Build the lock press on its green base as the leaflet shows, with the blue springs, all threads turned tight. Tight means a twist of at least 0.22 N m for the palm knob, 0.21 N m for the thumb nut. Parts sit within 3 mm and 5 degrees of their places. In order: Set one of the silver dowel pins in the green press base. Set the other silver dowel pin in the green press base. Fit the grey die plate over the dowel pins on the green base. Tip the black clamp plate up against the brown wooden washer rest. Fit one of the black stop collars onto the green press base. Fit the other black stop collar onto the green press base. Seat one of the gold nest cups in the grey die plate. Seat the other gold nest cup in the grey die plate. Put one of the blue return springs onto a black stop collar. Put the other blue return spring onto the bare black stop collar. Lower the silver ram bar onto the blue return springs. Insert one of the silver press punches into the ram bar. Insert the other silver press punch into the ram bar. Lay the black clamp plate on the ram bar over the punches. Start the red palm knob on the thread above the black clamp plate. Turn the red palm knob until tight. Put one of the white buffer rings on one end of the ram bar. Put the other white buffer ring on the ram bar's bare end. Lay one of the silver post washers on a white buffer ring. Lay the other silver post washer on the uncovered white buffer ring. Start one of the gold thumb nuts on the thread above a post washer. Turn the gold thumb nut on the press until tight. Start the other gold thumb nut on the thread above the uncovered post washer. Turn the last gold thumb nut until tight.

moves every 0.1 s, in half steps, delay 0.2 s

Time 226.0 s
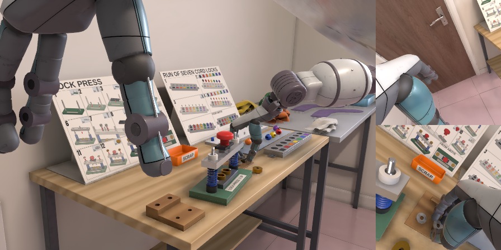C515 R546590513500600500418500557016t522539653i534575654m509577655e681527520 L478524318500600500588500453119t522514652i530370654m506370654e543520211

R476412443499492498500e460470504
R468416431499492498500t500505499e452470505
R465424424500492500500e445472504
R467438423500492500500
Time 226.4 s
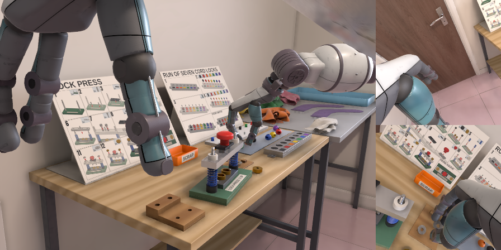C515 R542574505499600501415499553017t522539654i534576655m508576655e677523521 L479523318500600500588500453119t522514652i530370654m506370654e543520211

R471454427500494500500
R479480446499496498500
R483496466i500497499
R491504484t500506499
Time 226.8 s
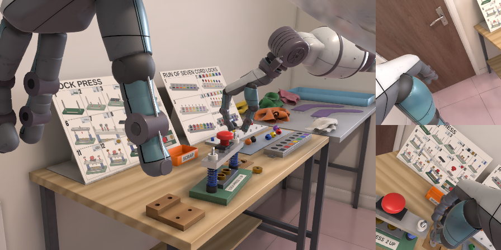C515 R536561490499600501413499548017t522539653i534576655m508576655e666518521 L479524318500600500588500453119t522514652i530370654m506370654e543519211

Rt500506498
hold
R500500500
R500502500
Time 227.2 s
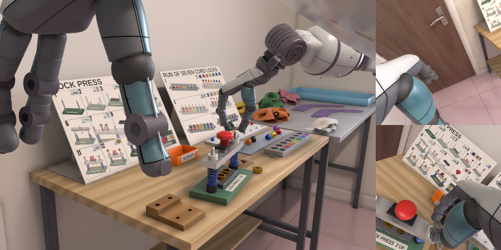C515 R533560485500600501412499548016t522539654i534575655m508576655e661518521 L478524318500600500588500453119t522514652i530370654m506370654e543519211

R500506500500498500500
R502512499500496500500
R502514499
R500514500
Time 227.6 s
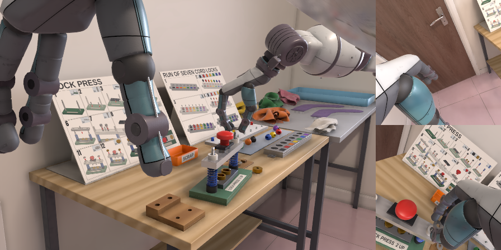C515 R534561485500600501412499547016t522539653i534575655m508576655e661518521 L478524318500600500588500453119t522514652i530370654m506370654e543519211

hold
R500504500
Rt500504499
hold
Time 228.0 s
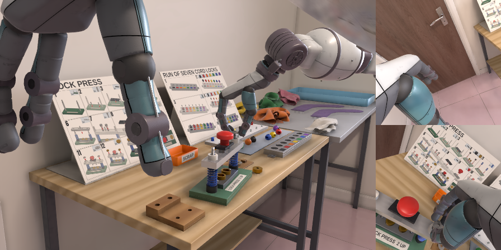C515 R534563485500600501411499546016t522539653i534575655m508576655e662519521 L479524318500600500588500453119t522514652i530370654m506370654e543519211

R500500500
R500508500t500505499m501497499
R500516500
R500520500e503502501
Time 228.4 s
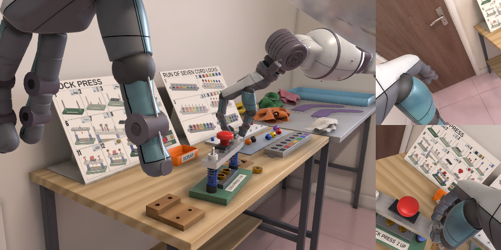C515 R534563485500600501411499546016t522539653i534575655m508576655e662519521 L478524318500600500588500453119t522514652i530370654m506370654e543519211

R500518500e503500501
Re503502501
R500502500
hold
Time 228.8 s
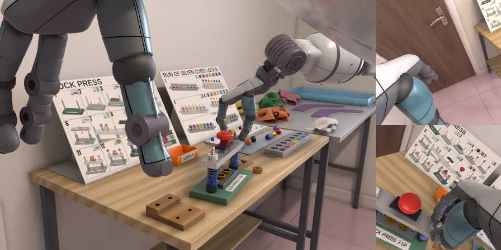C515 R534567485500600501411499546017t522539653i534575655m510576655e662520521 L479524318500600500588500453119t522514652i530370654m506370654e543520211

hold
Rt501505499
Rt500502500i500499500m500499500
Rt500499500i500501500m500501500
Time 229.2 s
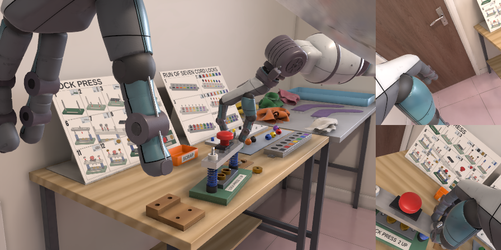C515 R534567485500600501411499546017t522539653i534575655m510576655e662520521 L479523318500600500588500453119t522514652i530370654m506370654e543520211

hold
Ri500501500m500501500
R500498500t500499500i500501500m500501500
R501488502t500498500i500502500m500502500
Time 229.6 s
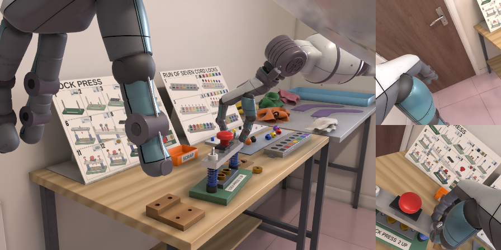C515 R534567485500600501411499546019t522537653i534576655m510577655e662520521 L478524318500600500588500453119t522514652i530370654m506370654e543520211

R502476506500502500500t500499500i500501500m500501500
R508478518500508500500t500496500i500505500m500505500
R515488535500512500500t500495500i500507500m500506500
R523510553500518500500t500497500e535502500
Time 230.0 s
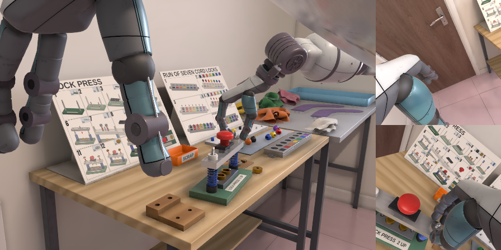C515 R534564486499600501412499547022t521536653i534578655m510579655e663519521 L478524318500600500588500453119t522514652i530370654m506370654e543520211

R527532563500524500500i499503500e539506501
R525556559500528500500
R520574546500530500500
R513576531500528500500
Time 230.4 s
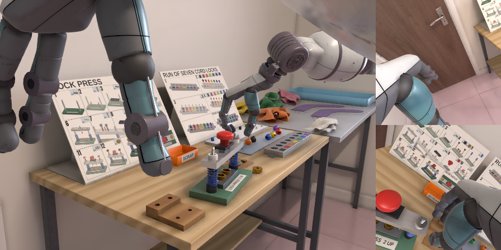C515 R538566495499600500418499557032t521532653i534584655m510585655e668520521 L478523318500600500588500453119t522514652i530370654m506370654e543520211

R508570518500524500500
R503554507502516499500m499499499
R501538502502510499500
R500520500e491498499
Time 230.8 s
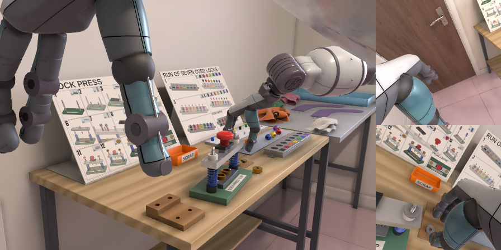C515 R541581502499600500431500572032t521532653i533584655m510585655e670525521 L478524318500600500588500453119t522514652i530370654m506370654e543520211

hold
R500498500
hold
R500502500
